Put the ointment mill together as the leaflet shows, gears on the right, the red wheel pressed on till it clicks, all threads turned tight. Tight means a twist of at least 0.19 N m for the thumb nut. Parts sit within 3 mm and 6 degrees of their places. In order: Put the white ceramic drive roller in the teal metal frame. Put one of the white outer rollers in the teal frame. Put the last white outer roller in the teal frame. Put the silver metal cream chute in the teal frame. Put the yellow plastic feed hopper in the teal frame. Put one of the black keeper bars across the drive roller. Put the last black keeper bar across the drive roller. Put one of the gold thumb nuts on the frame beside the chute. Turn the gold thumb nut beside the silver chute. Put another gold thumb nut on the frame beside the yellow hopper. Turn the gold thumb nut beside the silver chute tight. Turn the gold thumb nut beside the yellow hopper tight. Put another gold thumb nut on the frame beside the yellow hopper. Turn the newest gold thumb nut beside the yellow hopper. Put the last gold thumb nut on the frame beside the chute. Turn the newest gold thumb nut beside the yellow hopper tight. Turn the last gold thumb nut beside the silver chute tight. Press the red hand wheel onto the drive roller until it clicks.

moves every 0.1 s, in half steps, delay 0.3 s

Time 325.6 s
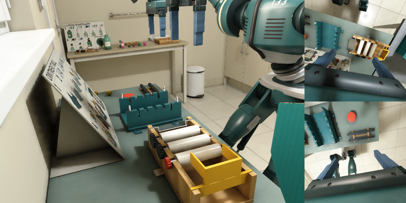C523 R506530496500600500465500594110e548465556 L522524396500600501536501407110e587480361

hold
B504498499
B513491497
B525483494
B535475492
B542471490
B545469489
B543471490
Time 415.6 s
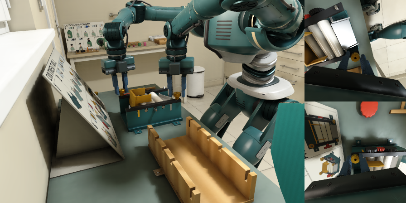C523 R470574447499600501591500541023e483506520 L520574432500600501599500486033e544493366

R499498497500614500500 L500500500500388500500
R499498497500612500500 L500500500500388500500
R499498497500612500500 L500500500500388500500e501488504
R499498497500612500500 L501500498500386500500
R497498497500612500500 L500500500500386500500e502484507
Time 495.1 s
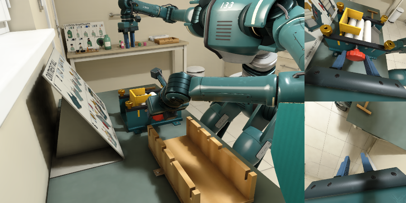C523 R470551556500600500444500417033e528514600 L502583417475564573595500532053e584540347

L499498504
L497498510
L494498513
L494500513
L496500513
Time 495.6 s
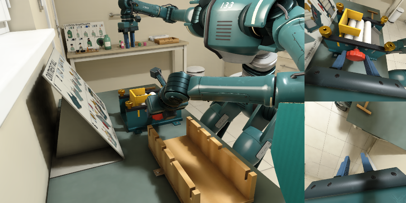C523 R470551556500600500444500417033e528514600 L502583418475564573595500532053e584540347

L494498517
L493498521
L492498525
hold
L493498523501498503500
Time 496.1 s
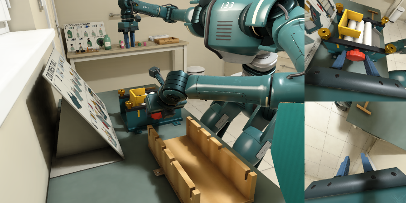C523 R470550555500600500445500417033e528514600 L501583419475565572595500532053e582540348

L495498515
L498498508
L500498500
L502498494
hold
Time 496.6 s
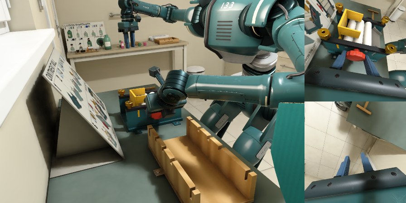C523 R470550555500600500444500417033e528514600 L501583419475565572595500532053e582540348

L500498494
Le503492497
hold
hold
L502498494502500501513
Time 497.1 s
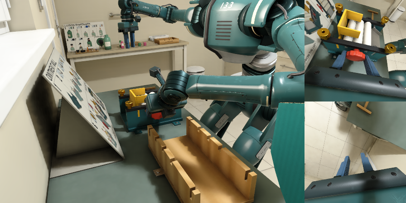C523 R470551556500600499444500417033e528514601 L501583419475564572595501532053e583540348

hold
hold
hold
L501498496
L506486483
